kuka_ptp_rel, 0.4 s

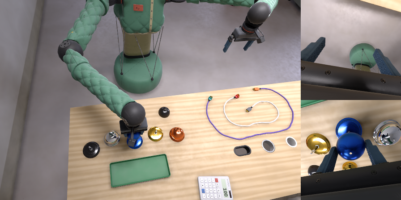R joints 89 26 -76 62 83 -101 35, 1003 -188 86, -1 1 -100, 0 -100 -1, 63. L joints 107 66 -84 110 104 -108 47, 672 401 233, 0 0 -100, 0 -100 0, 110. Torso joints 458. Camera 1291 -227 901, -48 16 -86, 18 98 8

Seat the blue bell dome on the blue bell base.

R: PTP_REL {A1 -0.17, A2 -1.05, A3 -0.17, A4 -1.84, A5 -0.36, A6 0.52, A7 -0.83}
R: GRIP(54.2)
L: PTP_REL {A1 0.06, A2 -0.02, A3 0.03, A4 0.00, A5 0.04, A6 -0.07, A7 0.05}
